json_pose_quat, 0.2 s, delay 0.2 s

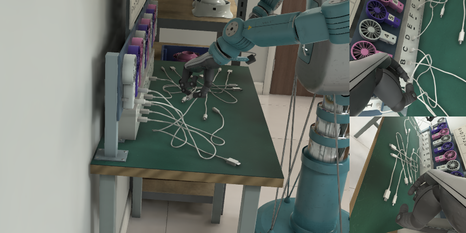R 328 -325 100, 34 -20 -92, 51 86 0, 15, tips 18 26 106, 17 68 108, 7 43 74. L 487 345 122, 19 27 -94, -81 58 0, 1, tips 18 -35 106, 18 -57 108, 7 -45 62. Base. Camera 453 1626 605, 5 -92 -39, -99 -8 6
{"right": {"position": [0.328, -0.325, 0.100], "rotation": [0.197, 0.256, 0.945, -0.054], "gripper": 0.015, "thumb": [0.018, 0.026, 0.106], "index": [0.017, 0.068, 0.108], "middle": [0.007, 0.043, 0.074]}, "left": {"position": [0.487, 0.345, 0.122], "rotation": [0.150, -0.449, 0.877, 0.077], "gripper": 0.001, "thumb": [0.018, -0.035, 0.106], "index": [0.018, -0.057, 0.108], "middle": [0.007, -0.045, 0.062]}, "base": [0.000, 0.000, 0.000]}

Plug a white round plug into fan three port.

{"right": {"thumb": [0.018, 0.025, 0.106]}, "left": {"position": [0.518, 0.319, 0.129], "rotation": [0.180, -0.309, 0.932, 0.059], "gripper": 0.000, "thumb": [0.021, -0.052, 0.096], "index": [0.022, -0.043, 0.098], "middle": [0.007, -0.045, 0.063]}}
